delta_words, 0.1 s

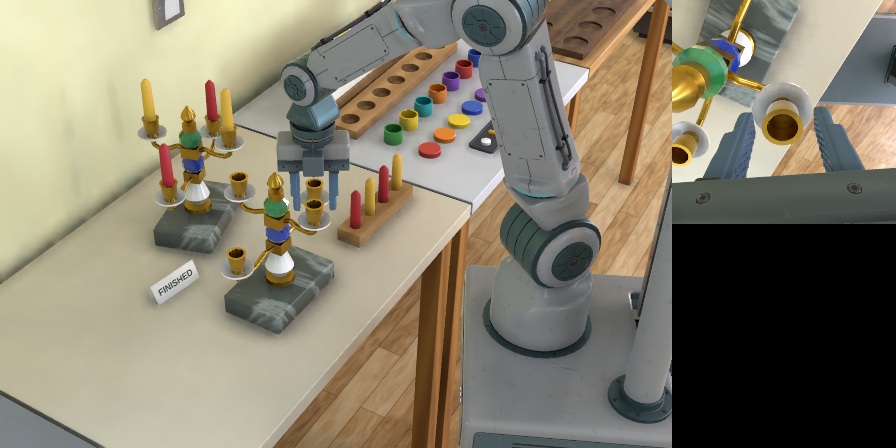R -39 923 1289, 1 100 0, 100 -1 1, 46. Base. Camera 1153, 0 60 80, 100 1 0

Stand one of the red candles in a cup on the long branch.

R right 19 up 15 away 21 close 5 B500500500
